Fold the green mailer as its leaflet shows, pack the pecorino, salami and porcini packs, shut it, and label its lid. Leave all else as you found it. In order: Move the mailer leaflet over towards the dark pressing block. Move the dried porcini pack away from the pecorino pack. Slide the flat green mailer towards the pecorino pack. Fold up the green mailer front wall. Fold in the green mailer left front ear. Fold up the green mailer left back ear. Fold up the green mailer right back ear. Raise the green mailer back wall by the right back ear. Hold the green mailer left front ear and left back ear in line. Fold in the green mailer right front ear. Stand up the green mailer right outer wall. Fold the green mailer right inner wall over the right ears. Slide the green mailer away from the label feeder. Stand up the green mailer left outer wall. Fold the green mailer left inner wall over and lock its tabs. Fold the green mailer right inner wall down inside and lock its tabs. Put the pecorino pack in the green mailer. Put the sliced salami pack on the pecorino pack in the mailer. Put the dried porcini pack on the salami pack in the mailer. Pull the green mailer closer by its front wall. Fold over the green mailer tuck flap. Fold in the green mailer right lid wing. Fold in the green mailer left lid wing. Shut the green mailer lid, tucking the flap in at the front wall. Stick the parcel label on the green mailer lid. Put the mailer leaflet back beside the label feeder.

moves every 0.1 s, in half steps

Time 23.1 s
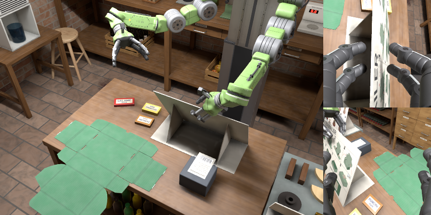C542 R462679530534534412407500464126t518426647i518574647m482574647r482426647e512673610 L535707478458575551547470583032t518524647i518476646m482476646r482524646e602656512

L503498503t500495500i500505500m500505500r500495500
Lt500495500
Lt500495500i500505500m500505500r500495500
Lt500495500i500505500m500505500r500495500
Lt500495500i500505500m500505500r500495500
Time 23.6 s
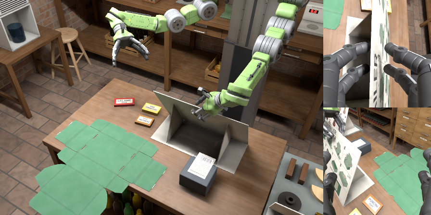C542 R462679530534534412407500464126t518426647i518574647m482574647r482426647e512673610 L535707479458575551547470583019t518517647i518482647m482482647r482518647e601656513

Lt500495500i500505500m500505500r500495500
Lt500495500i500505500m500505500r500495500
Lt500495500i500505500m500505500r500495500
Lt500495500i500505500m500505500r500495500
Lt500495500i500505500m500505500r500495500
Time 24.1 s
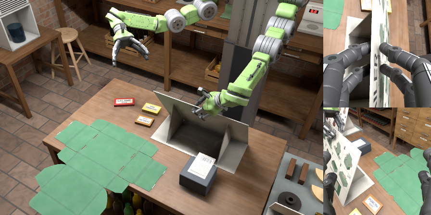C542 R462679530534534412407500464126t518426647i518574647m482574647r482426647e512673610 L535707479458575551547470583005t518509647i518489647m482489647r482511647e601656513

Lt500495500i500501500m500505500r500500499
L505498504m500505500
L511492515494500504500t500497498i500507497m500505498r500493497
L519484529486500508500t500492495i500517492m500512493r500484494
L524478539484500509500t500486492i500525487m500520488r500477489
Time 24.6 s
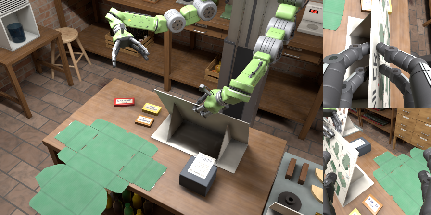C542 R462679529534534412407500464126t518426647i518574647m482574647r482426647e512673610 L536706481456576548548475584000t518505646i518489647m482494646r482510646e605659518

L525476542484500509500i500525487r500477489
L524476539485502511500m500519489
L523474535486502509500
L519464529488502508500
Re499498497 L515452523491502507500m500520489e514504525
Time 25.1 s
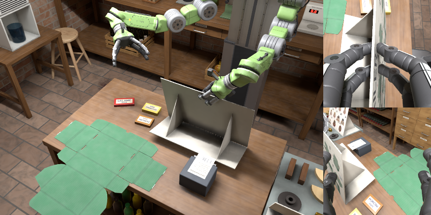C542 R462678530534534412407500464126t518426647i518574647m482574647r482426647e512673610 L542699491450579537549491587000t518504646i518491646m482494646r482507646e613666532

L510436512
L507428505
L507422498500500500500
L512426490500498500500
L532444474500484500500
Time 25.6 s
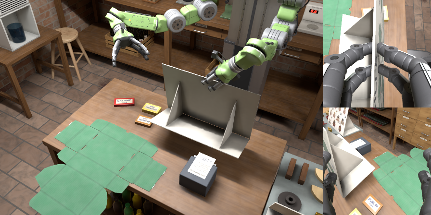C542 R462679530534534412407500464126t518426647i518574647m482574647r482426647e512673610 L543681491449579534549494587000t518504646i518491646m482494646r482507646e614657532

L553464458500470500500
L564480450502466501500
L566486446500464500500
L560492450500462500500
L553494456500460500500
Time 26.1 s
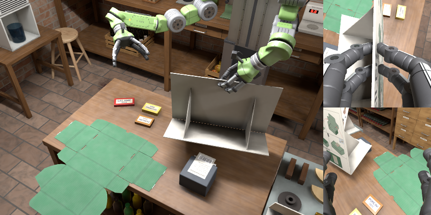C542 R462678530534534412407500464126t518426647i518574647m482574647r482426647e512673610 L558676478440578518520493598000t518505646i518491646m482494646r482507646e622657533

L549494461500458500500
L546496464498458499500
L545498466498456499500
L545498466500456500500
L543498465500456500500
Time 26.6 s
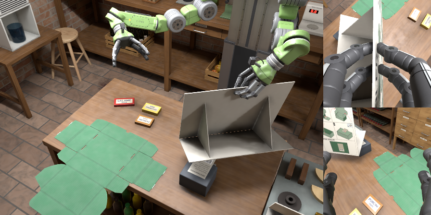C542 R462679530534534412407500464126t518426647i518574647m482574647r482426647e512673610 L570676467438578493481493598000t518505646i518491646m482494646r482507646e628661538

L543498465498456499500
L544500470498454499500
L542500473500454500500i500522489
L538500478500456500500
L534500483498456499500
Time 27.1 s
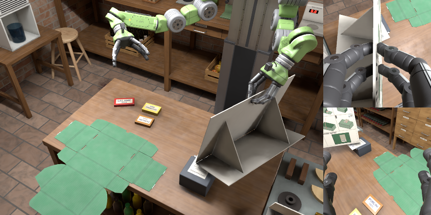C542 R462679530534534412407500464126t518426647i518574647m482574647r482426647e512673610 L581676458446579469443493582000t518504646i518491646m482494646r482507646e630664543

L535502488498456499500
L534502490500456500500
L532504489500456500500r500478488
L530504488498458499500
L520502493498474499500
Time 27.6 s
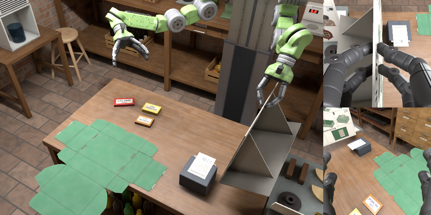C542 R462679530534534412407500464126t518426647i518574647m482574647r482426647e512673610 L590677453463578450415493552000t518504646i518491646m482494646r482507646e631667549

L508498501
hold
hold
Re498498499 L483508515e495512502
L467518526
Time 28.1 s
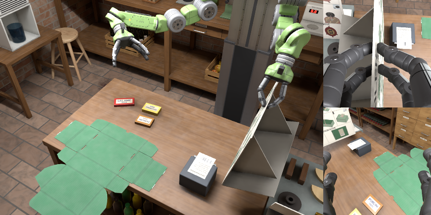C542 R462679530534534412407500464126t518426647i518574647m482574647r482426647e512673610 L589678454465578448413494549000t518505646i518491646m482494646r482507646e631668550

L466528528
L472532522500500500500
L486544514
L498548506
L504552501
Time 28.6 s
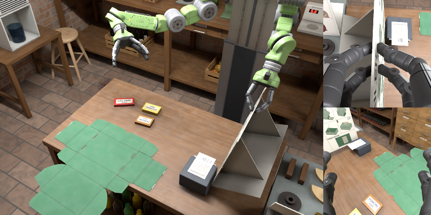C542 R462679530534534412407500464126t518426647i518574647m482574647r482426647e512673610 L583688458465579449413494549000t518505646i518491646m482494646r482507646e631674555

L506550500
L515542495501500503500
L524532488504500506500
L534520485505500508500
L540510481505500510500
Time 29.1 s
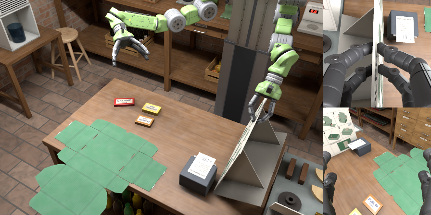C542 R462679530534534412407500464126t518426647i518574647m482574647r482426647e512673610 L587700456462578451413489549000t518505646i518491646m482494646r482507646e632677556

L540508479505500510500
L540510481505500510500
L540512481505500510500
L540514481507500509500
L540514481507500509500
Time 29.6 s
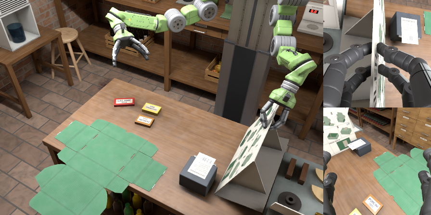C542 R462679530534534412407500464126t518426647i518574647m482574647r482426647e512673610 L597703450455577455415478548000t518504646i518491647m482494646r482507646e635677552

L540516481505500508500
L539516483505500508500
L534514485503500508500
L521508491502500505500t500488494m500520489r500477487
L509502499
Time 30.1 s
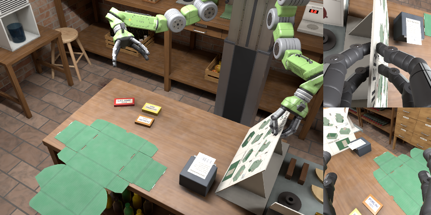C542 R462679530534534412407500464126t518426647i518574647m482574647r482426647e512673610 L605707446449575458417469547000t519504646i518491647m482494646r482507646e637677547

hold
hold
R497506469505512498500 L499500502t500491495i500518491m500515492r500482491
R495514436510522497500 Lt500497499i500506498m500505498r500494498
R494518421514526497500 Lt500501500i500499500m500499500r500501500
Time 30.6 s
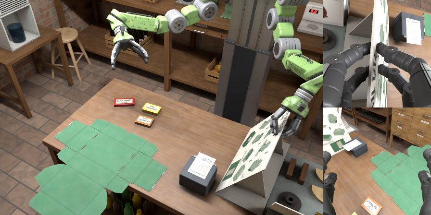C542 R461680525529536411405502469126t518426647i518574647m482574647r482426647e513674608 L605707446449575458417469547000t519504646i518490647m482494646r482507646e637677547

R495518419514528497500 Lt500501500i500499500m500499500
R494516421512530496500 Lt500502500i500499500m500499500r500502500
R493516422512528496500 L502494501t500503500i500499500m500499500r500502500
R492516422512528496500 L512472496t500507500i500495499m500495499r500506500
R492518420514528497500 L523450490t500513500i500489498m500487499r500512500
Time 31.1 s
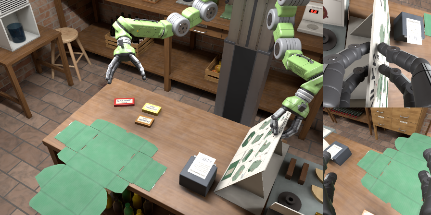C542 R458686501508547412400509496126t518426647i518574647m482574647r482426647e516673599 L606705445449575458417470547006t519508646i518486648m482490646r482511646e637676546

R492518420513530499500 L529440486t500517500i500483498m500480499r500516500
R494516421513530499500 L526440489497504497500t500519500i500482499m500480500r500519500
R495516419512528496500 L502440505486528482500t500519501i500482501m500481501r500520501
R493516418512528496500 L475446527472556466500t500519501i500483501m500483501r500520501
R492518420514528497500 L450460545466570459500t500516500i500486500m500485500r500517500
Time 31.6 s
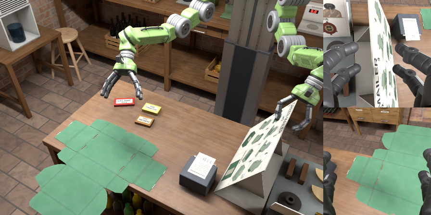C542 R456691480488558419403511522126t518426647i518574647m482574647r482426647e516668585 L608690445450577460426486566056t519535647i518463647m482464647r482536647e637670542

R492516422514528497500 L440480556466572459500m500490500r500509500
R492514426511528498500 L436494561468574460500i500496500
R495512436510524497500 L434502560470576461500r500501500
R500506461507516498500 L434508560471578463500
R502500488502506501500e500482483 L436510559472580466500e478516507
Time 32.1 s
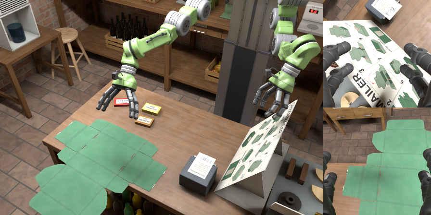C542 R453695462475566430410511543126t518426647i518574647m482574647r482426647e515656569 L591688460456584468487529595075t519546646i518454647m482455647r482545647e632672546

L438514562474580467500
Re499504497 L436514561474580468500e487504501
L436518559475582471500
L438522555477582472500
R500498500 L439526554478582472500
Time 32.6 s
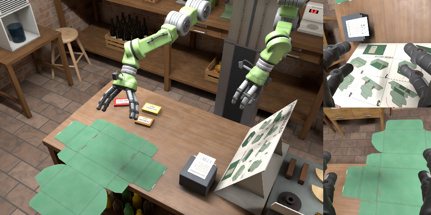C542 R453695462474566430410510543126t518426647i518574647m482574647r482426647e515656569 L574693475463590478563542566075t519546646i518455647m482455647r482545647e627675549

L439528554480584475500
L442532555481584478500
L445536554482584480500
L446538552484586481500
L445540549483586483500
